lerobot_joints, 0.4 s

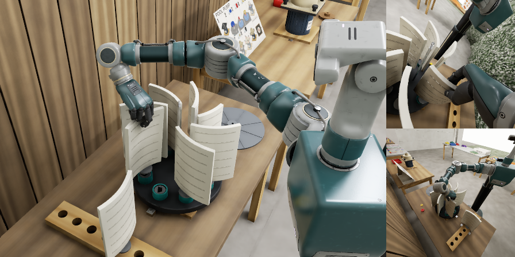R joints 97 58 -102 61 122 -114 -134, 488 -401 1019, 0 0 -100, -78 62 0, 7, tips 15 34 124, 24 56 126, 6 56 125, -10 43 56, -22 42 51. Torso joints 710. Base. Camera 337 551 1801, -1 -76 -64, -100 -3 4
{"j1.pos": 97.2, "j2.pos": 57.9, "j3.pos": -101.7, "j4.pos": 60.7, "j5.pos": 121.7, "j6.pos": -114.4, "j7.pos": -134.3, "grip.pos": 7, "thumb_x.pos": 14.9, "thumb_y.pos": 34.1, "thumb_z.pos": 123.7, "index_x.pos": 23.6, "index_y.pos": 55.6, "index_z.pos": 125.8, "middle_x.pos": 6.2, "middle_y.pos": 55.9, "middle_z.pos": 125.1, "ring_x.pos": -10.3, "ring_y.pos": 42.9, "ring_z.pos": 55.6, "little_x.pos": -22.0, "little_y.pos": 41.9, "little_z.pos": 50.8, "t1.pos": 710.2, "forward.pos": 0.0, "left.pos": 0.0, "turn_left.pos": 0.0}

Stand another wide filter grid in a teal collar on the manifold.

{"j1.pos": 96.4, "j2.pos": 58.3, "j3.pos": -101.6, "j4.pos": 61.1, "j5.pos": 121.4, "j6.pos": -113.8, "j7.pos": -134.8, "grip.pos": 0, "thumb_x.pos": 23.6, "thumb_y.pos": 84.1, "thumb_z.pos": 89.8, "index_x.pos": 16.4, "index_y.pos": 23.8, "index_z.pos": 106.9, "middle_x.pos": 4.2, "middle_y.pos": 30.0, "middle_z.pos": 107.9, "ring_x.pos": -10.7, "ring_y.pos": 42.4, "ring_z.pos": 56.1, "little_x.pos": -21.3, "little_y.pos": 41.1, "little_z.pos": 51.6, "t1.pos": 710.2, "forward.pos": 0.0, "left.pos": 0.0, "turn_left.pos": 0.0}
